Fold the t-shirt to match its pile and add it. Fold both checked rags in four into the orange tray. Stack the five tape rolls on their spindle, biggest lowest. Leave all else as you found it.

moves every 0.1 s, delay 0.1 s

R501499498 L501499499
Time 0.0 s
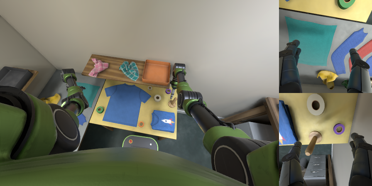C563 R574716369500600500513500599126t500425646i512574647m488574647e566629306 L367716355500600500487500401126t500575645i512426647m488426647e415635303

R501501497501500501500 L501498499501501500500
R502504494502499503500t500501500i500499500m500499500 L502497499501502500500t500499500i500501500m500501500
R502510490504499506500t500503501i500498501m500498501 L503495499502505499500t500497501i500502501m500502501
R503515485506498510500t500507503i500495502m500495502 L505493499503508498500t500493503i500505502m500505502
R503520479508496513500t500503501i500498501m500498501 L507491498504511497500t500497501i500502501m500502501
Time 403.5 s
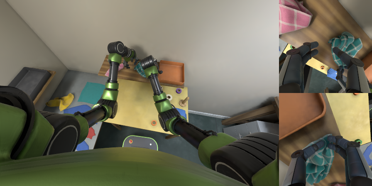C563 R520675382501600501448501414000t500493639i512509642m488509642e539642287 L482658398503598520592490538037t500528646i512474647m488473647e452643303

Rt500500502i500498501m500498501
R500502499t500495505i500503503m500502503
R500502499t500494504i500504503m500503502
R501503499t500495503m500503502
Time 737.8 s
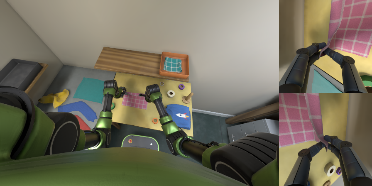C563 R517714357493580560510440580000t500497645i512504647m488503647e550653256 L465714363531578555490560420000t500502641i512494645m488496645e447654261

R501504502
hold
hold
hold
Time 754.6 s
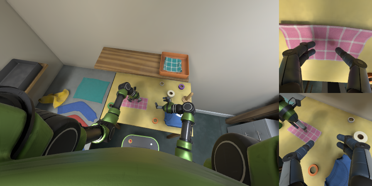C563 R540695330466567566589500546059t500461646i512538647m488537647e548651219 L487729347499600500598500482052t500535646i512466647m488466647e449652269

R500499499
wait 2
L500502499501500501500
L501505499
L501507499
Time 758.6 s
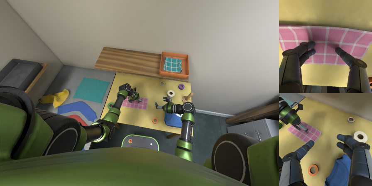C563 R540694330466567566589500546059t500461646i512538647m488537647e548651220 L487733348500600501598500482052t500535646i512466647m488466647e449651271

L500503498t500498500i500502500m500502500
L501503498500500500500t500493499i500505500m500505500
L502503498t500487497i500509499m500509499
L502502498t500480495i500515497m500515497
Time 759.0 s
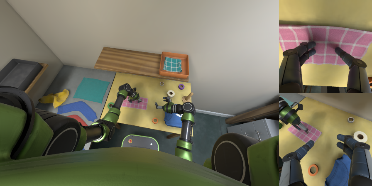C563 R540694330466567566589500546059t500461646i512538647m488537647e548651220 L488733348500600501598500482044t500530645i512469646m488469646e449651271

L502502498t500480494i500517496m500517496
L503502498t500488497i500511498m500512498
L503501498t500496500m500505500
Lt500507503i500497502m500497502
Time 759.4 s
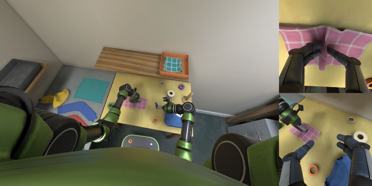C563 R542696331465567566588500547059t500461646i512538647m488537647e550653220 L490735347500600500599500483012t500513641i512484643m488484644e451653270

L502501498t500512505i500492503m500492503
L502501498t500513504i500491503m500491503
L502502498t500509503i500493503
L502503498t500507502i500494502m500494502
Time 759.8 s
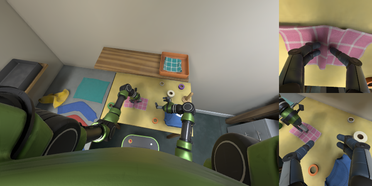C563 R540694330466567566589500546059t500461646i512538647m488537647e548651220 L489733347500600501598500482027t500522644i512478646m488478646e449651271

L502504498t500500501i500499501m500499501
L502504498t500495499i500503500m500503500
L502503498t500489497i500509498m500509498
L502503498t500483493i500514496m500514496
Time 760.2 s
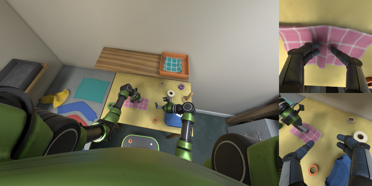C563 R540695330466567566589500546059t500461646i512538647m488537647e548651220 L490733347500600501598500482023t500519644i512479646m488479646e450651271

L502502498t500481492i500516495m500516495
L503501499t500487495i500511497m500511497
L503501499t500493498
L503502498t500497500i500505499m500506499
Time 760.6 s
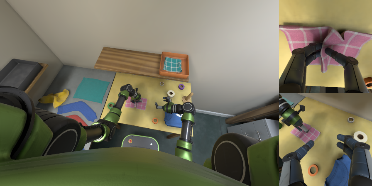C563 R540694330466567566589500546059t500461646i512538647m488537647e548651219 L491733347500600501598500482001t500506639i512489643m488488644e450651271

L502503498t500497501i500505499
L502503498t500498501m500506499
L502503498t500493498i500509497m500510497
L503503498
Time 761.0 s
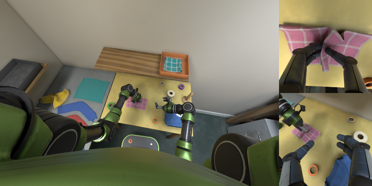C563 R540694330466567566589500546059t500461646i512538647m488537647e548651220 L492734347500600501598500482000t500507641i512490644m488489644e450651271

L503502498t500490495i500510496m500511496
hold
L502502498t500488494i500511496m500512496
L502502498
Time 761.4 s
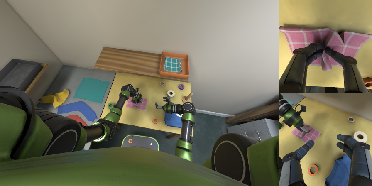C563 R540694330466567566589500546059t500461646i512538647m488537647e548651220 L493734346500600501598500482000t500506641i512491644m488490644e450651271

hold
L501503498i500511496
Lt500488494
hold
L500502498
hold
Li500512495
hold
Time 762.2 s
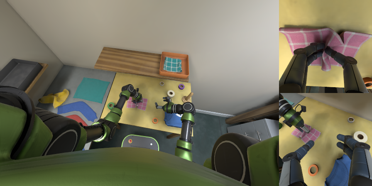C563 R540694330466567566589500546059t500461646i512538647m488537647e548651220 L493734346500600501598500482000t500506641i512491644m488491644e450651271

Lm500512495
hold
L500499499
hold
L500498499
L500494499
L500489499500499500500
L500483499t500487494
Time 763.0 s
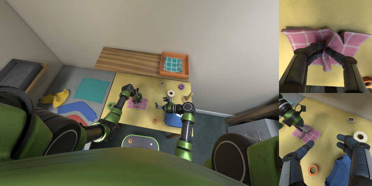C563 R540694330466567566589500546059t500461646i512538647m488537647e548651219 L493732346500600500598500482000t500506641i512492644m488491644e450651270

L500480499
L500478499
L500477499499500500500m500512495
L500477500499499500500
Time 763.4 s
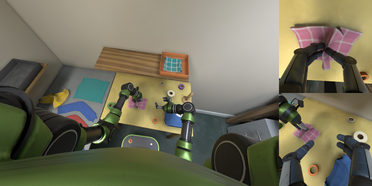C563 R540694330466567566589500546059t500461646i512538647m488537647e548651219 L493725346500600500598500482000t500506641i512491644m488491644e449652268

L499477500
L499477499500499500500i500512495
L500477499
L500477498
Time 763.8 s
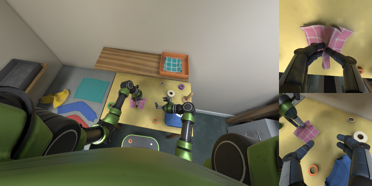C563 R540694330466567566589500546059t500461646i512538647m488537647e548651219 L493717346500600500599500483000t500506641i512491644m488491644e449652267

L500477498501499500500
L500477497
L501477497
L501477497m500513495
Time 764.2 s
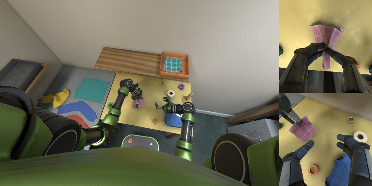C563 R540694330466567566589500546059t500461646i512538647m488537647e548651219 L493711345500600501599500484000t500506641i512491644m488491644e449652266

L501477497501499500500
L500477497501499499500
L500477496t500487493
L500477495500499499500t500486493i500512495
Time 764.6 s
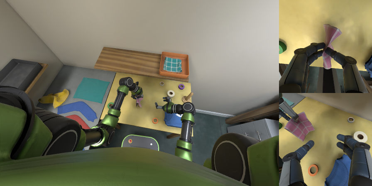C563 R540694330466567566589500546059t500461646i512538647m488537647e548651219 L493704345501600502599500485000t500506641i512492644m488492645e448652264

L500477495
L501477494500498499500
L501478493i500513495m500513494
L501478492
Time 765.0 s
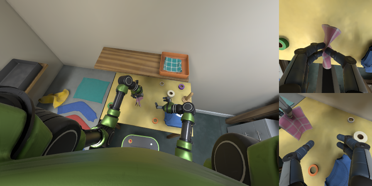C563 R540694330466567566589500546059t500461646i512538647m488537647e548651219 L494696343502600502599499487000t500506641i512491644m488492645e448653263

L500478492501499500500
L500480493i500513494
L500483494501499499500
L500486495
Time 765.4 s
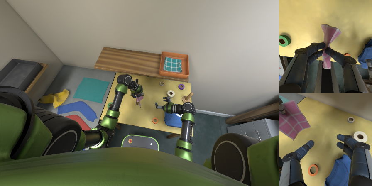C563 R540694330466567566589500546059t500461646i512538647m488537647e548651219 L494690341502600503599498488000t500506641i512492645m488492645e448653262

L500490496
L500494497
hold
hold
